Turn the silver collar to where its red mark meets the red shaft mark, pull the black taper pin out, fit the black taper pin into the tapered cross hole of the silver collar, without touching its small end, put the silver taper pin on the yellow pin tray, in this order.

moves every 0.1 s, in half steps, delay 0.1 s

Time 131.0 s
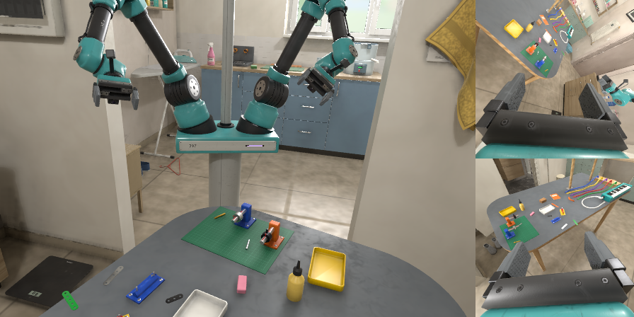C523 R417553477539532414413483454094 L566547520456532416422440518094

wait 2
R504504497503500499500
R508508493504500495500
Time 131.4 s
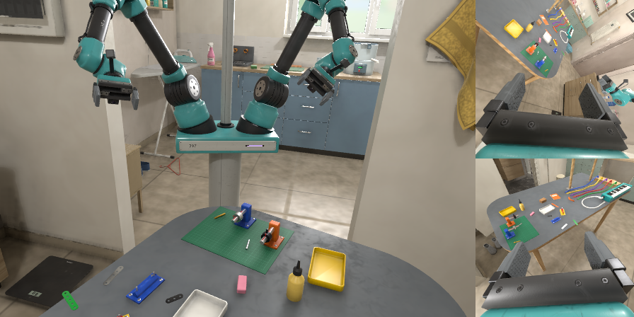C523 R417553477539532414413484454094 L566547520456532416422440518094

R514514489508500493500
R518518486511502492500
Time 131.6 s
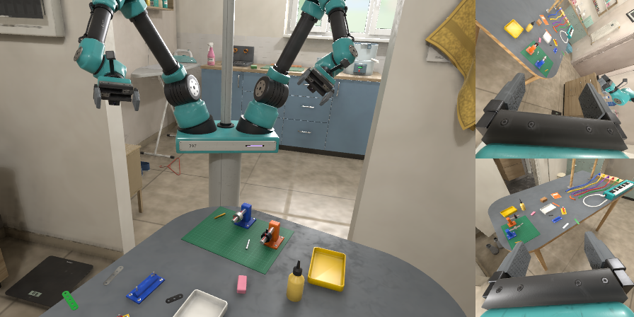C523 R418554476540533414412487454094 L566547520456532416422440518094

R526524483514502489500
R532528480518502486500
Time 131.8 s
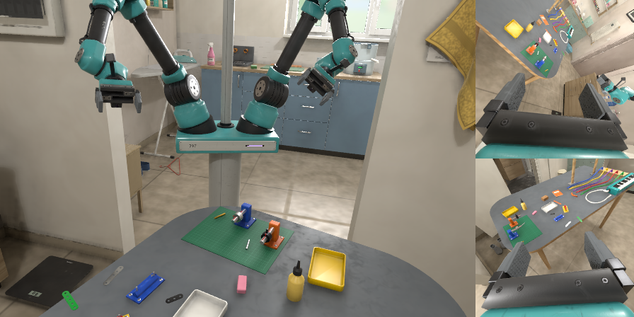C523 R420556474540535416411492454094 L566547520456532416422440518094

R536532475520504485500
R542538472523506484500
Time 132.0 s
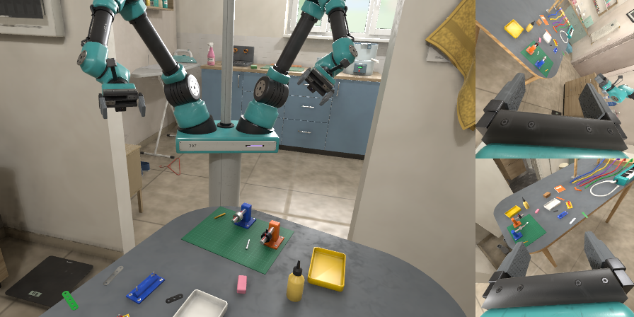C523 R423559472542538417411498454094 L566547520456532416422440518094

R547542471525508485500
R552542470527508484500
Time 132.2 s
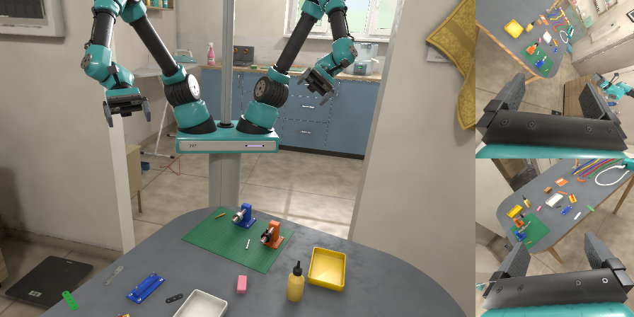C523 R429564468542544421410509457094 L566547520456532416422440518094

R555544469527510484500
R559548469527512484500
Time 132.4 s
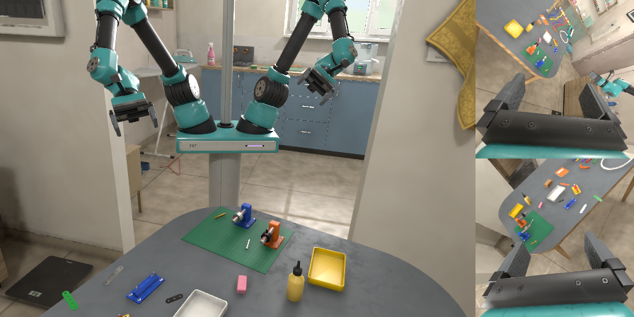C523 R435569465543549424410519462094 L566547520456532416422440518094

R566548469527514484500
R567548470527516484500
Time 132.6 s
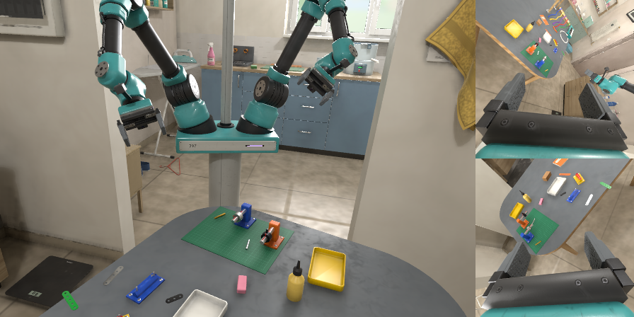C523 R442574461542554427410529469094 L566547520456532416422440518094

R570548469527520486500
R574548471526522488500
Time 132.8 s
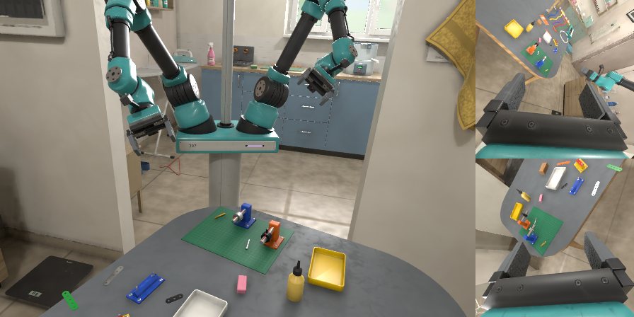C523 R449580458541559431410537478094 L566547520456532416422440518094

R575546474523522489500
R576544475521522488500
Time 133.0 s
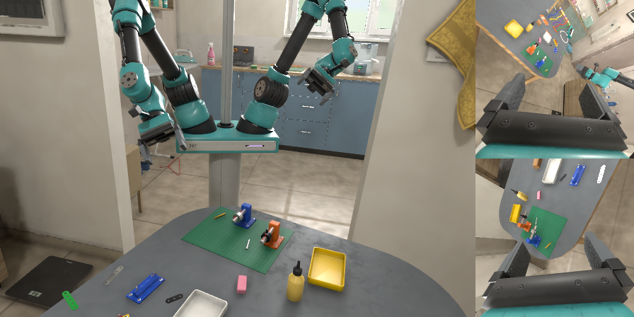C523 R455584456539563433410541486094 L566547520456532416422440518094

R577544477519524489500
R577540479516524490500
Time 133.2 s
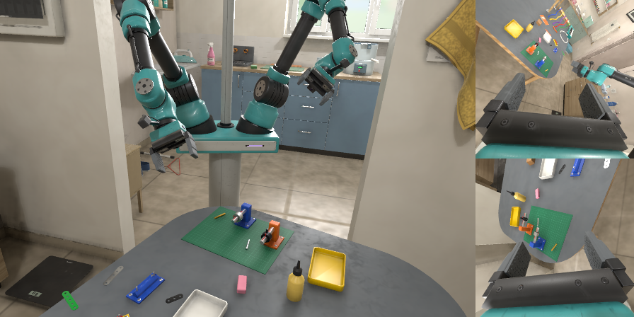C523 R464589453537566434411546497094 L566547520456532416422440518094

R571536481513522491500
R572534484511522492500
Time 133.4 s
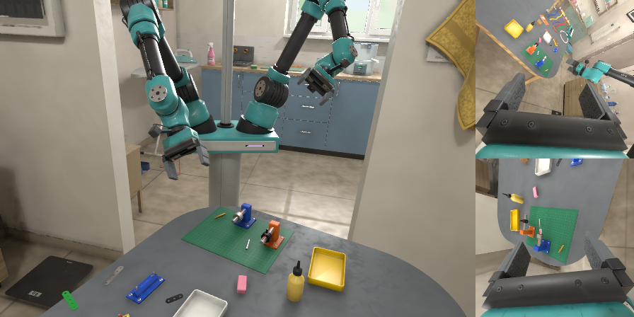C523 R474594450533570436414550511094 L566547520456532416422440518094

R569530486506522492500
R565524489504522491500
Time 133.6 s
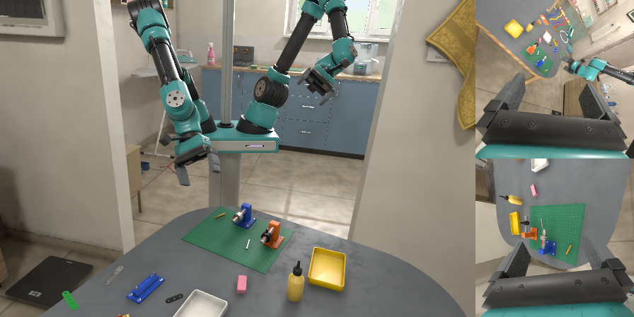C523 R480597448530571436416552518094 L566547520456532416422440518094

R562522490503520493500
R554522493503518495500
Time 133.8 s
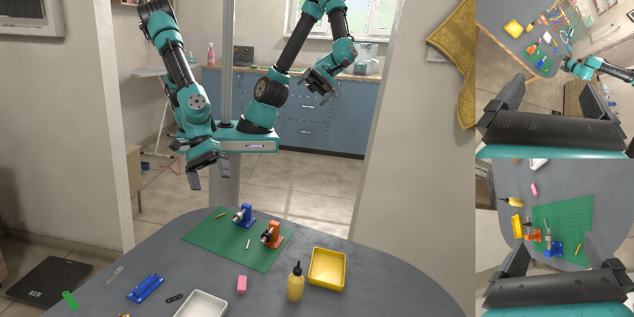C523 R489601447527571435421555527094 L566547520456532416422440518094

R549518495503516495500
R542514496501514494500
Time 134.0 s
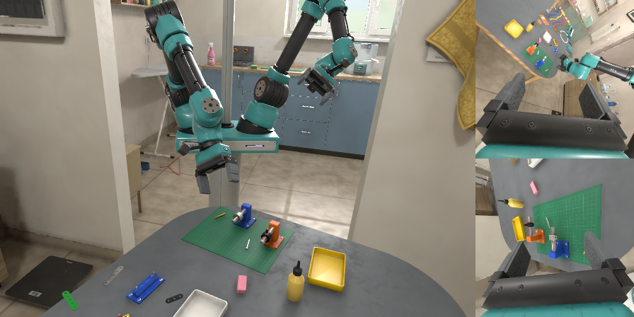C523 R494603446524571434424556533094 L566547520456532416422440518094

R535512497500510496500
R528510498500508496500
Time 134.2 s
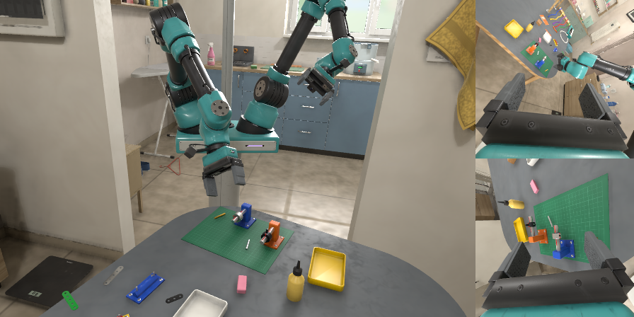C523 R498604446523571433426557536094 L566547520456532416422440518094

R518504500499506497500
R511502501
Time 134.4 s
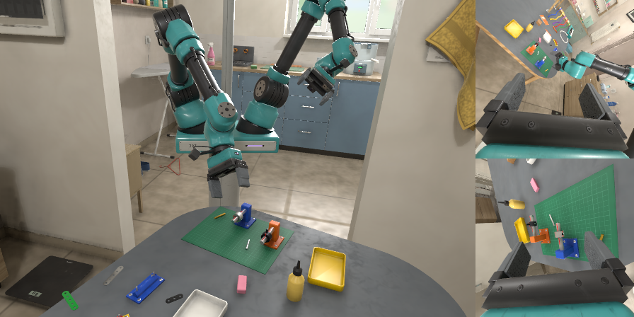C523 R501605445522571433429558539094 L566547520456532416422440518094

R504502500
hold
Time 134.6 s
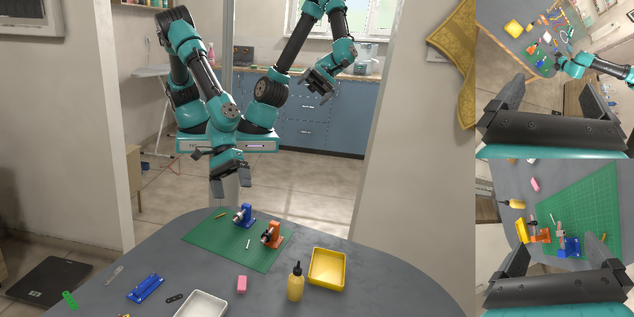C523 R502606445521571432429559539094 L566547520456532416422440518094

R500500500
hold
R500502500501500498477
